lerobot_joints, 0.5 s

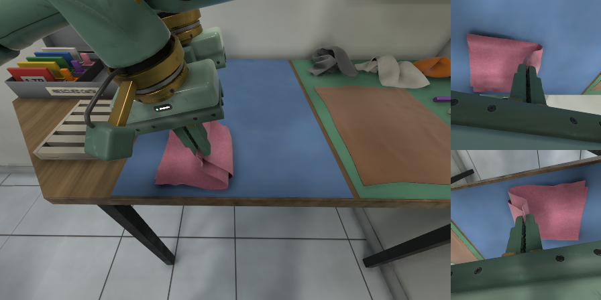R joints 150 -2 -97 93 -105 117 -129, 502 38 81, 12 -24 -96, 1 97 -24, 3. L joints 130 21 -82 85 -106 114 29, 600 36 80, -12 -23 -97, 1 -97 23, 3. Torso joints 36. Base. Head 0 49. Camera 308 0 294, 66 0 -75, 0 -100 0
{"right_j1.pos": 150.2, "right_j2.pos": -2.5, "right_j3.pos": -97.1, "right_j4.pos": 92.5, "right_j5.pos": -104.6, "right_j6.pos": 117.5, "right_j7.pos": -129.1, "right_grip.pos": 3, "left_j1.pos": 129.9, "left_j2.pos": 21.0, "left_j3.pos": -82.2, "left_j4.pos": 85.0, "left_j5.pos": -106.2, "left_j6.pos": 114.3, "left_j7.pos": 29.3, "left_grip.pos": 3, "t1.pos": 36.4, "forward.pos": 0.0, "left.pos": 0.0, "turn_left.pos": 0.0, "pan.pos": 0.0, "tilt.pos": 48.6}

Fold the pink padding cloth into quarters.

{"right_j1.pos": 148.6, "right_j2.pos": -11.7, "right_j3.pos": -100.4, "right_j4.pos": 84.4, "right_j5.pos": -105.2, "right_j6.pos": 117.8, "right_j7.pos": -130.2, "right_grip.pos": 0, "left_j1.pos": 124.5, "left_j2.pos": 28.9, "left_j3.pos": -80.3, "left_j4.pos": 91.1, "left_j5.pos": -105.6, "left_j6.pos": 109.5, "left_j7.pos": 28.8, "left_grip.pos": 0, "t1.pos": 36.4, "forward.pos": 0.0, "left.pos": 0.0, "turn_left.pos": 0.0, "pan.pos": 0.0, "tilt.pos": 48.5}
